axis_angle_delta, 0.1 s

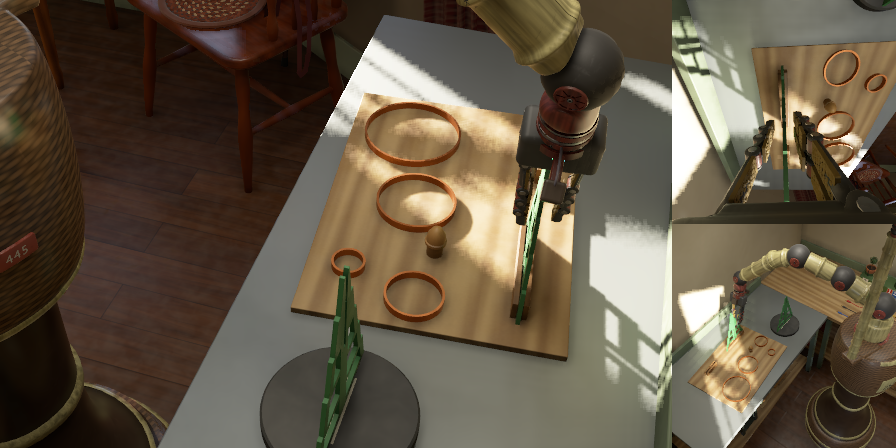R 633 495 185, -14 27 -95, -89 -46 0, 31. Camera 969 -324 963, -46 55 -70, 76 65 1

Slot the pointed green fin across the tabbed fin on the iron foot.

position: -0.3 0.5 -2.0; rotation: 0.63 -0.68 -0.38 0.3; gripper: 2.4
